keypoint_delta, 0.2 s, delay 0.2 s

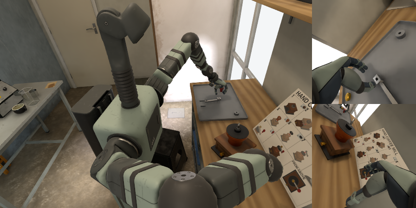R 300 606 327, 1 100 0, 77 -1 64, 81, tips 13 -10 103, 18 89 104, 3 90 105, -11 90 102. L 356 714 993, -1 100 1, -100 -1 -8, 37, tips 13 -15 104, 20 -64 105, 5 -65 105, -8 -34 56. Base. Camera 780, -7 61 79, 99 12 0

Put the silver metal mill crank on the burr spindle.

R500500500 L500514500496500499505500500t500499500i500500500r500500500 B500500500
